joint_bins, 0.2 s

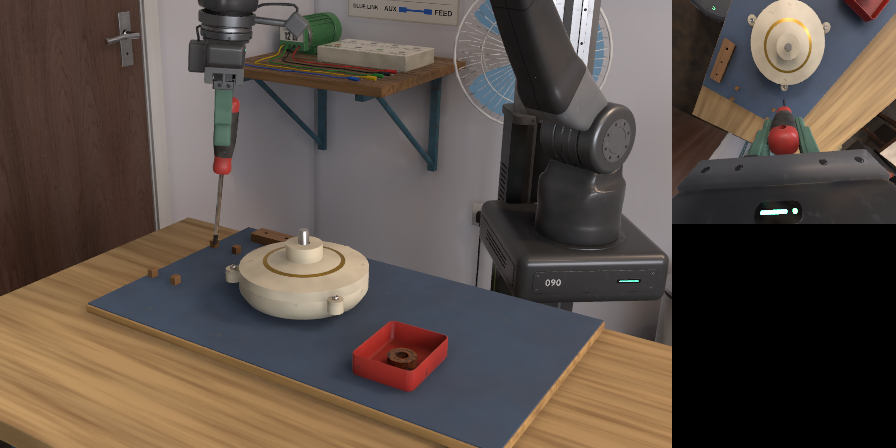R joints 57 47 38 -3 91 31, 361 -595 246, 0 -8 -100, 100 4 0, 31. Torso joints 430. Camera 1434 -517 529, -93 6 -36, 6 100 1

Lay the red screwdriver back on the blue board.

135 119 147 134 100 50 50 128
